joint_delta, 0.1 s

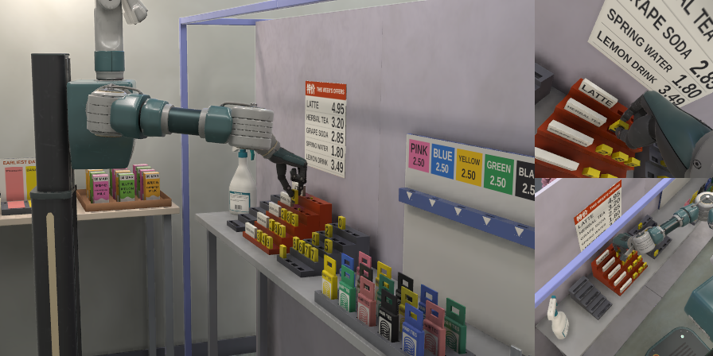R joints 85 21 -96 109 38 -78 86, 542 82 146, 14 2 -99, 98 17 14, 0, tips 15 36 124, 16 56 125, 6 45 62, -10 43 56, -22 41 51. Torso joints 623. Base. Camera 218 -1996 519, 12 98 -16, 99 -12 0

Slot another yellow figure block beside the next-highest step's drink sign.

R506499492499501507506500t501510497i501493497m500499501r500500500l501499501 T496 B500500500
